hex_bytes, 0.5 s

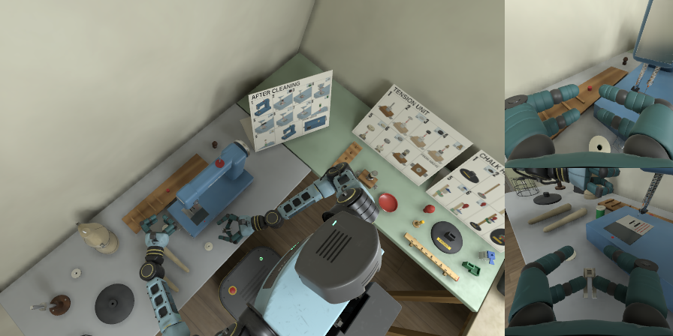R 21 1229 231, -90 42 -14, -15 0 99, 41, tips 19 -29 131, 19 28 131, -19 13 110, -19 -11 109. L -225 1183 278, -1 18 98, 100 0 1, 22, tips 19 19 109, 19 -19 109, -19 -19 109, -19 19 109. Base. Camera 1290, 11 92 38, 99 -12 0

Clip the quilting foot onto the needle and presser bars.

95B92290252C7F594AA24800800800800800800800800800800800800800800800800800800CDC800800800800800800800800800800800800800800800
